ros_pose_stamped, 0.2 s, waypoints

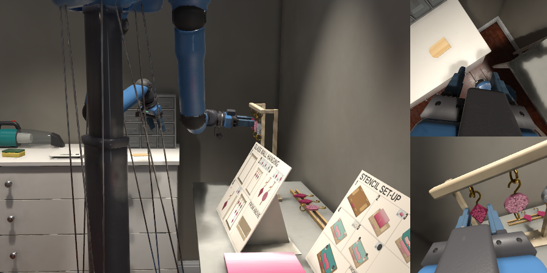R 577 -99 300, 74 -67 -9, -67 -72 -17, 39. L 357 290 254, 45 12 -88, 8 -99 -10, 61. Base. Camera -955 -1289 554, 71 68 -16, 69 -72 1
right_pose: {position: {x: 0.5766, y: -0.0989, z: 0.2999}, orientation: {x: 0.664, y: -0.323, z: 0.648, w: 0.186}}
right_gripper: {position: 0.0388}
left_pose: {position: {x: 0.3571, y: 0.2896, z: 0.2541}, orientation: {x: -0.970, y: -0.025, z: -0.234, w: 0.057}}
left_gripper: {position: 0.0606}
base: {forward: 0.0000, left: 0.0000, turn_left: 0.000}

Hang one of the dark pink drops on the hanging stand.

right_pose: {position: {x: 0.5750, y: -0.1001, z: 0.2975}, orientation: {x: 0.674, y: -0.302, z: 0.640, w: 0.211}}
right_gripper: {position: 0.0322}
left_pose: {position: {x: 0.3573, y: 0.2896, z: 0.2541}, orientation: {x: -0.970, y: -0.025, z: -0.234, w: 0.057}}
base: {forward: 0.0000, left: 0.0001, turn_left: 0.000}
